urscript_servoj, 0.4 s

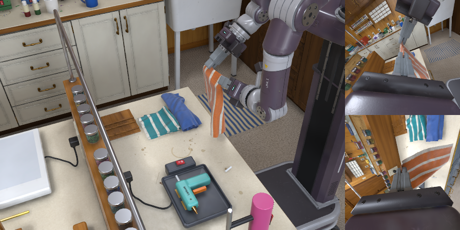R joints -40 5 89 80 44 -43 -96, 412 -36 1093, 74 1 -68, -68 -1 -74, 3. L joints 16 69 25 88 -98 -78 140, 412 63 1090, 12 -97 -20, -80 3 -60, 3. Torso joints 976. Base. Camera 887 925 1780, -25 -72 -64, -93 36 -4
servoj([-0.7015, 0.0896, 1.5533, 1.3907, 0.7625, -0.7545, -1.6730]) # right
rq_move(248) # right
servoj([0.2778, 1.2061, 0.4343, 1.5345, -1.7189, -1.3622, 2.4372]) # left
rq_move(248) # left
set_torso([0.976])
set_base([0.000, 0.000, 0.0000])

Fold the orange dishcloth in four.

servoj([-0.6986, 0.0928, 1.5519, 1.3875, 0.7618, -0.7516, -1.6749]) # right
rq_move(255) # right
servoj([0.2776, 1.2085, 0.4322, 1.5310, -1.7195, -1.3623, 2.4421]) # left
rq_move(243) # left
set_base([-0.001, 0.000, 0.0001])
